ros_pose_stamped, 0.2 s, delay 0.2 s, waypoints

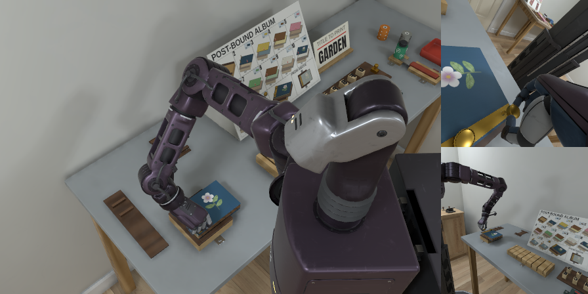R 270 -277 874, 1 0 -100, -92 38 0, 8, tips 15 24 90, 15 52 92, 5 37 56, -9 35 49, -18 34 45. Base. Camera 214 313 1895, -1 -64 -77, -100 2 0
pose: {position: {x: 0.2698, y: -0.2773, z: 0.8741}, orientation: {x: -0.556, y: 0.831, z: 0.000, w: 0.004}}
gripper: {position: 0.0078}
thumb: {thumb_x: 0.0147, thumb_y: 0.0245, thumb_z: 0.0902}
index: {index_x: 0.0150, index_y: 0.0523, index_z: 0.0921}
middle: {middle_x: 0.0055, middle_y: 0.0374, middle_z: 0.0558}
ring: {ring_x: -0.0085, ring_y: 0.0354, ring_z: 0.0493}
little: {little_x: -0.0185, little_y: 0.0344, little_z: 0.0448}
base: {forward: 0.0000, left: 0.0000, turn_left: 0.000}

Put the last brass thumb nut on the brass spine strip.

pose: {position: {x: 0.2686, y: -0.2784, z: 0.8738}, orientation: {x: -0.558, y: 0.830, z: 0.000, w: 0.003}}
gripper: {position: 0.0000}
thumb: {thumb_x: 0.0146, thumb_y: 0.0274, thumb_z: 0.0893}
index: {index_x: 0.0158, index_y: 0.0481, index_z: 0.0900}
middle: {middle_x: 0.0055, middle_y: 0.0374, middle_z: 0.0550}
ring: {ring_x: -0.0083, ring_y: 0.0345, ring_z: 0.0490}
little: {little_x: -0.0179, little_y: 0.0344, little_z: 0.0443}
base: {forward: 0.0001, left: -0.0002, turn_left: 0.001}
